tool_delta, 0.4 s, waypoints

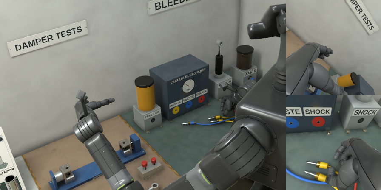R 290 1097 1476, -41 90 -11, 0 12 99, 10, tips 18 29 106, 17 65 108, 6 43 74, -10 40 66, -22 39 60. L -222 737 1120, 49 17 86, 87 -21 -45, 96, tips 15 12 123, 21 -106 124, 4 -106 125, -13 -107 122, -28 -104 102. Base. Camera 1124, -5 54 84, 100 8 0

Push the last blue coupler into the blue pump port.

R510496519504500492501t500500500i500500500m500500500r500500500l500500500 L500500500 B500500500
